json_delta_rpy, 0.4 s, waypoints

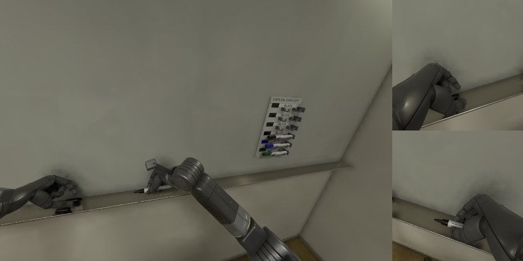R 638 4 842, 10 52 -85, 99 -1 11, 3, tips 15 33 125, 16 58 125, 6 44 66, -10 41 59, -21 40 54. L 636 240 856, 26 -52 -81, -95 -2 -30, 12, tips 15 -28 124, 15 -66 125, 6 -44 74, -10 -41 66, -22 -39 59. Base. Head -17 6. Camera 226 -26 1231, 89 -29 -35, -28 -96 8

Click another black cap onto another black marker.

{"right": {"position": {"x": -1.6, "y": -0.8, "z": 9.9}, "rotation": {"roll": -0.1, "pitch": -8.2, "yaw": -0.3}, "grip": 0.00, "thumb": {"thumb_x": 0.7, "thumb_y": 6.7, "thumb_z": -1.5}, "index": {"index_x": 0.9, "index_y": -6.2, "index_z": -2.0}, "middle": {"middle_x": -0.1, "middle_y": -0.1, "middle_z": -0.3}, "ring": {"ring_x": 0.5, "ring_y": 1.6, "ring_z": 0.0}, "little": {"little_x": 0.6, "little_y": -0.6, "little_z": -0.3}}, "left": {"position": {"x": 0.0, "y": -0.2, "z": -0.1}, "rotation": {"roll": 0.1, "pitch": 0.0, "yaw": 0.0}, "grip": 0.14, "thumb": {"thumb_x": 0.2, "thumb_y": 0.7, "thumb_z": 0.5}, "index": {"index_x": 0.1, "index_y": -0.4, "index_z": 0.3}, "middle": {"middle_x": -0.1, "middle_y": 0.1, "middle_z": 0.0}, "ring": {"ring_x": 0.0, "ring_y": 0.0, "ring_z": 0.2}, "little": {"little_x": 0.4, "little_y": 0.0, "little_z": 0.3}}, "base": {"forward": -0.1, "left": 0.2, "turn_left": 0.0}}
